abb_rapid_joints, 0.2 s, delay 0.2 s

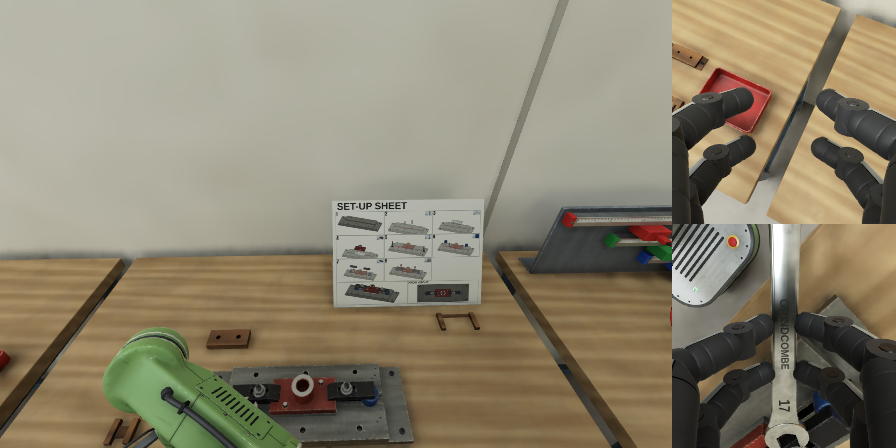R joints -60 5 86 15 50 -134 64, 323 225 83, -1 0 -100, 69 72 0, 11, tips 18 -13 146, 18 14 146, -18 13 146, -18 -14 146. L joints 68 16 86 38 74 -126 107, 403 676 349, 64 30 -71, 42 -91 0, 40, tips 19 28 146, 18 -28 147, -18 -28 147, -18 28 147. Torso joints 709. Base. Camera 120 2 692, 81 -2 -58, -2 -100 0
T_ROB_R: MoveAbsJ [-59.9,4.6,86.3,15.1,50.4,-134.3,63.6], vmax, fine, tool0;
T_ROB_R: g_MoveTo 10.7;
T_ROB_R: Set_thumb [18.3,-12.6,145.5];
T_ROB_R: Set_index [18.4,14.1,146.2];
T_ROB_R: Set_middle [-18.4,13.4,145.6];
T_ROB_R: Set_ring [-18.4,-14.0,145.5];
T_ROB_L: MoveAbsJ [68.2,15.9,85.5,37.6,74.3,-126.4,107.1], vmax, fine, tool0;
T_ROB_L: g_MoveTo 39.6;
T_ROB_L: Set_thumb [18.8,27.9,146.5];
T_ROB_L: Set_index [18.4,-27.7,146.6];
T_ROB_L: Set_middle [-18.4,-27.7,146.6];
T_ROB_L: Set_ring [-18.4,27.9,146.5];
Set_torso [708.9];
Set_base [0.0,0.0,0.0];

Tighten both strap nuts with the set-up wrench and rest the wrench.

T_ROB_R: MoveAbsJ [-59.1,4.8,85.8,16.3,51.1,-135.9,62.2], vmax, fine, tool0;
T_ROB_R: g_MoveTo 0.0;
T_ROB_R: Set_thumb [18.9,12.4,131.9];
T_ROB_R: Set_index [17.9,-22.5,124.4];
T_ROB_R: Set_middle [-18.4,-21.1,124.6];
T_ROB_R: Set_ring [-18.9,21.4,124.0];
T_ROB_L: MoveAbsJ [68.2,16.8,85.7,36.9,74.6,-126.8,107.6], vmax, fine, tool0;
T_ROB_L: Set_thumb [18.9,27.9,146.4];
T_ROB_L: Set_index [18.4,-27.8,146.6];
T_ROB_L: Set_ring [-18.4,27.7,146.4];
Set_torso [704.1];
Set_base [0.1,0.0,0.0];
